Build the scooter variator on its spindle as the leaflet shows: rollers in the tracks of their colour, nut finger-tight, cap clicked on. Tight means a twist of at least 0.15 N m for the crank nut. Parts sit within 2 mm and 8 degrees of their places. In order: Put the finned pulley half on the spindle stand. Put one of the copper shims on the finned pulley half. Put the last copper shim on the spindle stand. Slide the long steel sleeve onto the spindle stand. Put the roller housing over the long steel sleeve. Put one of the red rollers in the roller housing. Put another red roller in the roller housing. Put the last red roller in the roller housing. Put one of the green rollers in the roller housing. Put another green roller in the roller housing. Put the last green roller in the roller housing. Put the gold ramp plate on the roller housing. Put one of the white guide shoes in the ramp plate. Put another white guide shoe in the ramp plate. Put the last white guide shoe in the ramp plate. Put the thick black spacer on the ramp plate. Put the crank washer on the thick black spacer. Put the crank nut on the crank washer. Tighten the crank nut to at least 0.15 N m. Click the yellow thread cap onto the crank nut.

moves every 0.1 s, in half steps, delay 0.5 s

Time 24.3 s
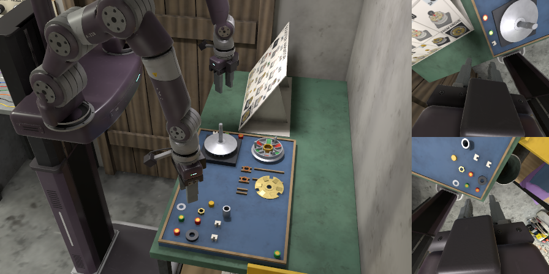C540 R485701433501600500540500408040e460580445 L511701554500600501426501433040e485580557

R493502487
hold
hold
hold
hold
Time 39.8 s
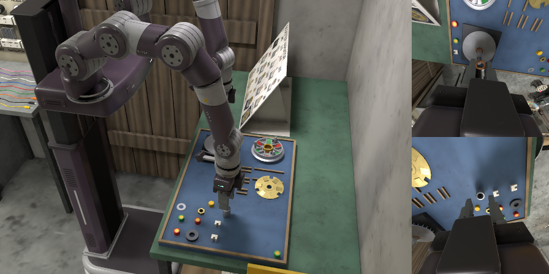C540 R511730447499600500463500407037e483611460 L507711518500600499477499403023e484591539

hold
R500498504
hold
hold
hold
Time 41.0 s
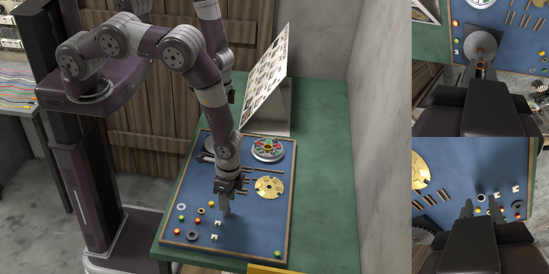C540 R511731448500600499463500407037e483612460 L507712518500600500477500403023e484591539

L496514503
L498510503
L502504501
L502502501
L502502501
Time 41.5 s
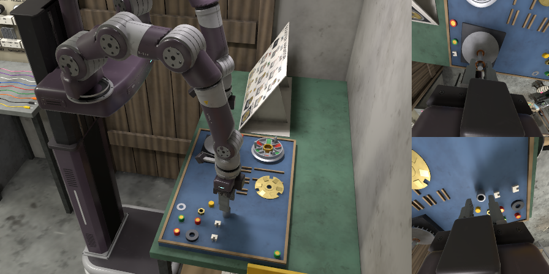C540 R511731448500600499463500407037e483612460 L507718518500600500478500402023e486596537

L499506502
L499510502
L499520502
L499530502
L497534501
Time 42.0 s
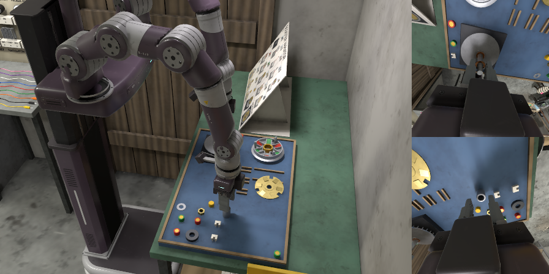C540 R511731448500600499463500407037e483612460 L507721518500600500478500402023e487599536

L497534501
L499528502
L499518502
L499508502
hold
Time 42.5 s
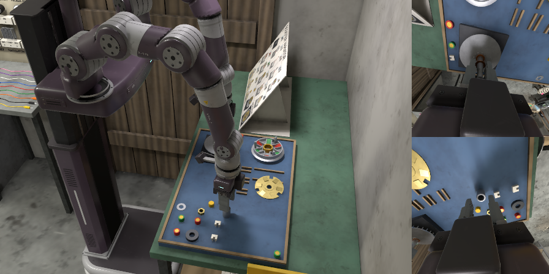C540 R511731448500600499463500407037e483612460 L507726518500600500478500402023e488603535

hold
R499514502
R498532499501500498500
R498534499
R498526499
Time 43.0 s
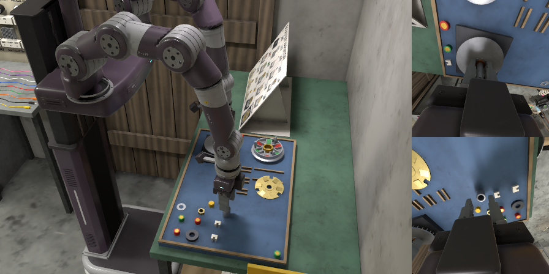C540 R511731448500600499463500407037e483612460 L507732518500600500478500402023e490608534

R497522501
R498518503
hold
R499500502500500500481
hold
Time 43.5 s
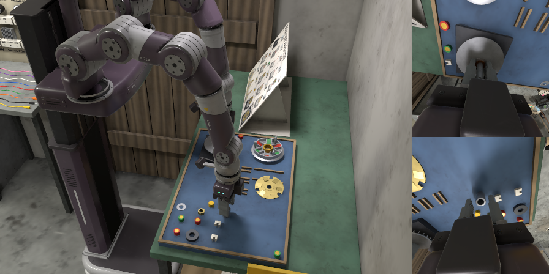C540 R511737447501600500463500407037e484616459 L507732518500600500478500402023e490608534

hold
hold
R499494502 L496500503500500500510
R498478503500500500492 L497500501500500500509
R497460514 L499496502
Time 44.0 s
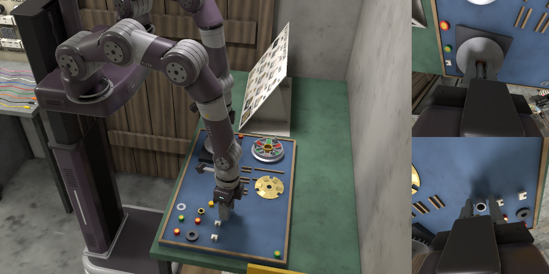C540 R511741447501600500463500407026e484620459 L507732518500600500478500402023e490608534

R496450548 L498476503
R494446584 L497452505
R494448604 L499430506
R493450611 L501416507500502500500
R493450611 L502414522500506500500
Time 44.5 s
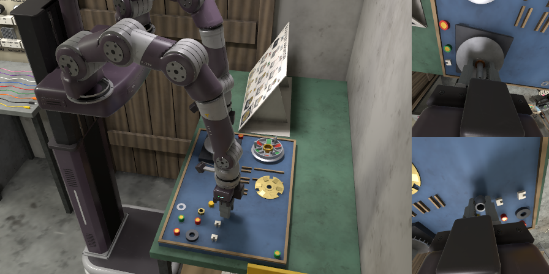C540 R511739447501600500463501407023e484619459 L507732518500600500478500402032e489609534

R493450611 L504422541502512501500
R492450612 L511440575502520501500
R492450612 L518460604502528501500
R494450613 L518478620500534500500
R495450612 L518488624500536500500
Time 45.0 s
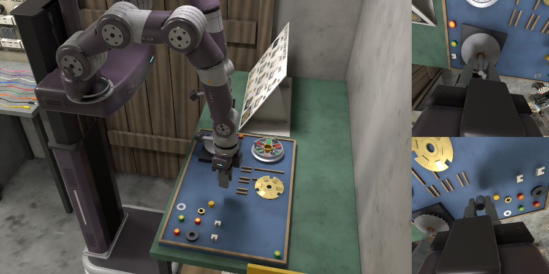C540 R510726468501600499463500407023e484604474 L507718519500600500477500403032e486596537

R494454604 L519492625503534499500
R494460593 L519492623503534499500
R494482563 L516492619503534499500
R497504535 L517492613503532499500
R498508512 L513494587504526500500
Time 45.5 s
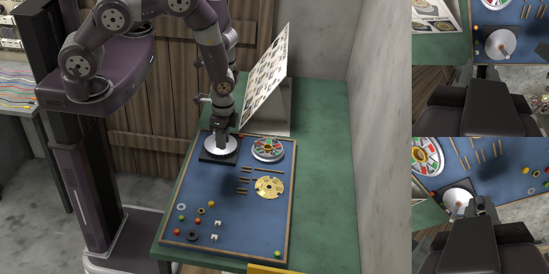C540 R508712501501600500463500407023e478590500 L511704543500600499455499411032e488582558

R499502502 L509496558504518500500
L502498529
R497498498 L500498509
hold
hold
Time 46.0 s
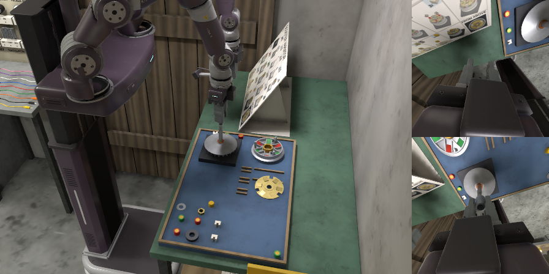C540 R508706518501600500463500407023e476588508 L516702572500600498432499427032e491580576

hold
hold
R497498496 L497498496
hold
R497500496 L497498496
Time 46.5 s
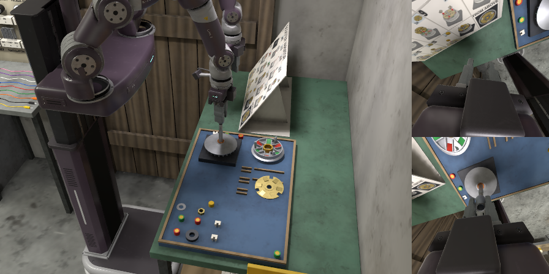C540 R508707519500600501463501407023e476589509 L518702579500600500426500433032e491580581

hold
hold
hold
R497504498
R497510498
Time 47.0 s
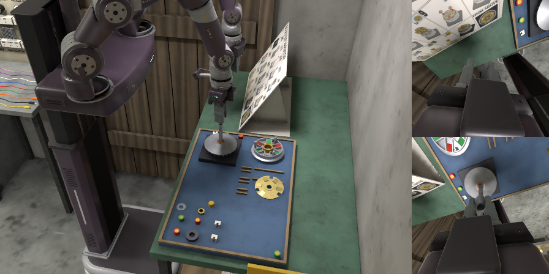C540 R508707519500600501463501407023e476589509 L518702579500600500426500433032e491580580

R498516499
R498522499
R498528499
R498532499
R496538500
R496542500
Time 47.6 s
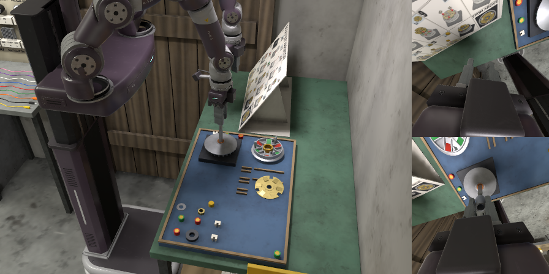C540 R507708518500600500463501407023e476590509 L518702579500600500426500433032e491580580

R497544498
R497540498500502500500
R497530498
R496518500
R496508500
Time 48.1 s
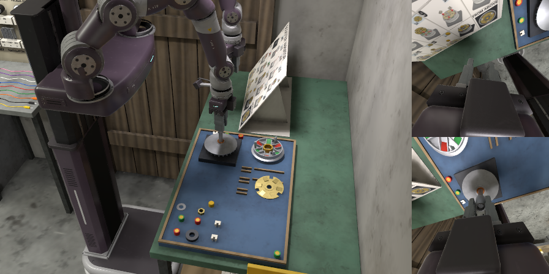C540 R508717518500600500463500407023e480597510 L518702579500600500426500433032e491580580

R497502498
hold
hold
hold
hold
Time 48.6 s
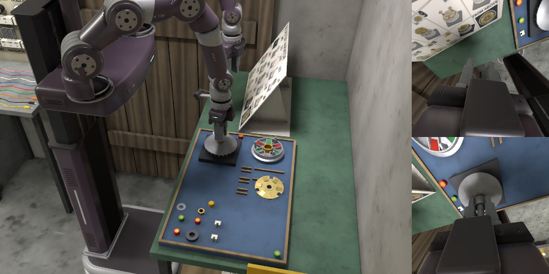C540 R508727518501600500462500407023e483605511 L518702579500600500426500433032e491580580

R498498499500500500510
R498498499500500500509
hold
hold
R498496499
R498480499
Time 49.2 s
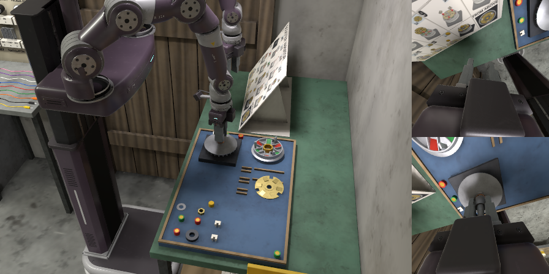C540 R508727518501600500462500407023e483605511 L518702579500600500426500433032e491580580

R498458499
R498436499
R504422497500498500500
R526422498500496500500
R551434499500494500509
R580458496499490502500
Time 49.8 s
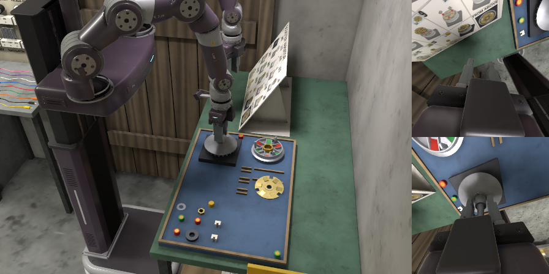C540 R508726518501600500462500407032e483604511 L518702579500600500426500433032e491580580

R602480493499488502500
R613496494500486500500 L498498499
R610506495501486498500
R590520495499488497500
R568536497499492497500
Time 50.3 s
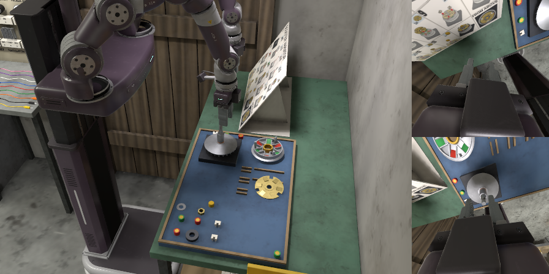C540 R513707518501600500465501406041e478591508 L518702579500600500426500433032e491580580

R545550498499494497500
R526558498
R510562499
R503562499
R498554499
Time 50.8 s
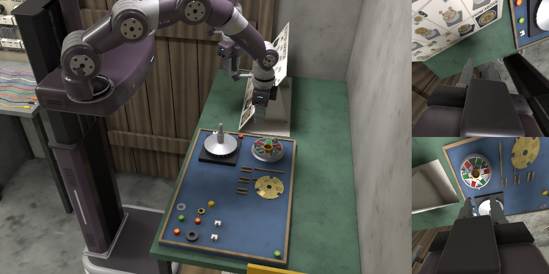C540 R541707517500600500477500403041e488607505 L518702579500600500426500433032e491580580

R497542498501500498500
R497524498
R498508499
hold
hold
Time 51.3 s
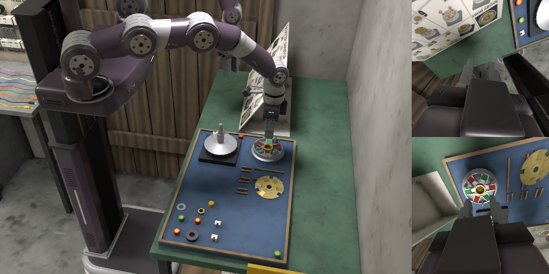C540 R549722517500600500479500402041e492626506 L518702579500600500426500433032e491580580

R496516500
R496532500
R498534499500498500500
R498528499
R497522498
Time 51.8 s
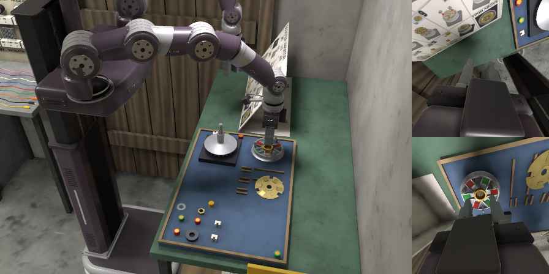C540 R549728517501600500479500402041e493631505 L518702579500600500426500433032e491580580

R497518498501500498500
R498508499
R496502500500500500482
hold
hold
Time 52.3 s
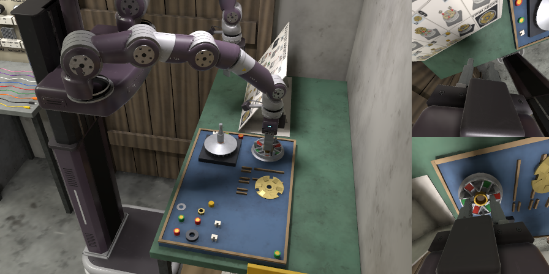C540 R549735517500600500480500402041e492639506 L518702579500600500426500433032e491580580

hold
R497500498
R497490498
R497478498
R498460499
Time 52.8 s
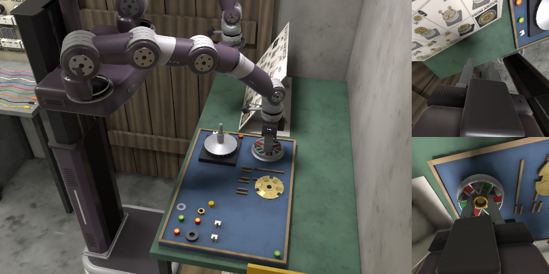C540 R549737517501600500480500402033e492641506 L518702579500600500426500433032e491580580

R497446501
R497426501
R494412499
R480410498
R462416499
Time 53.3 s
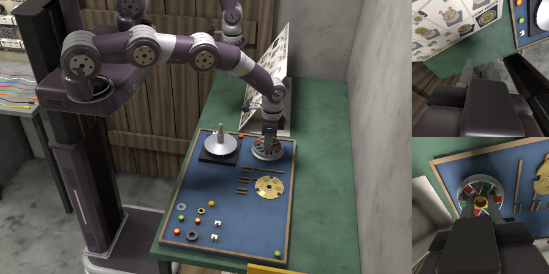C540 R549735517500600500480500402033e492639505 L518702579500600500426500433032e491580580

R431428500
R405440502
R389454502502502501500
R384466502
R387472501
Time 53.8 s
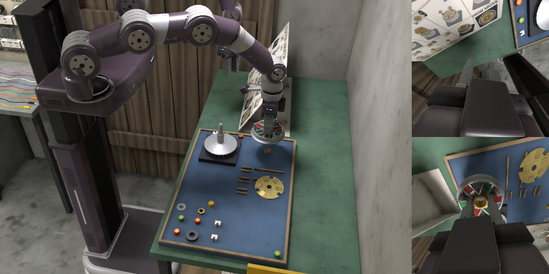C540 R546715517501600500480500402033e491619506 L518702579500600500426500433032e491580580

R398476503
R428494501
R462510499
R485510498499500502500
hold
